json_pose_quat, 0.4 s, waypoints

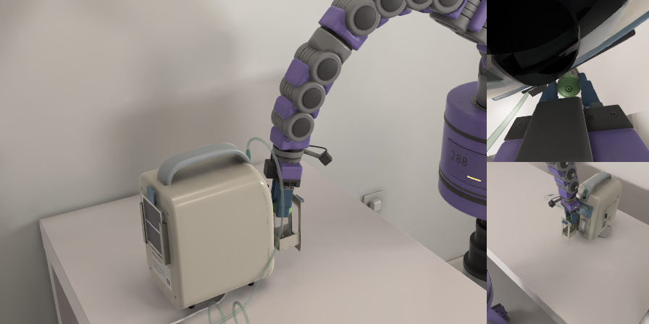R 631 -130 919, 14 -5 -99, -34 -94 1, 44. Base. Camera 1419 1035 1708, -46 -77 -43, -85 53 -3
{"arm": {"position": [0.631, -0.130, 0.919], "rotation": [0.015, 0.982, -0.173, 0.072], "gripper": 0.044}, "base": [0.000, 0.000, 0.000]}

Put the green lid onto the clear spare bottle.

{"arm": {"position": [0.630, -0.131, 0.918], "rotation": [0.021, 0.960, -0.269, 0.070], "gripper": 0.034}}
